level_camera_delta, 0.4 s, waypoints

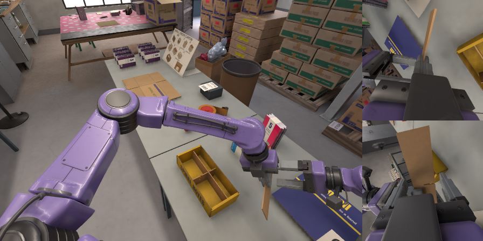R 323 516 295, -78 50 38, 45 87 -22, 78. L 273 512 268, 45 87 -22, -78 50 38, 2. Base. Head 26 43. Camera 699, 0 68 74, 100 0 0

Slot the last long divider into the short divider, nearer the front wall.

R531479484500500500500 L432519527492455529501 B500500500
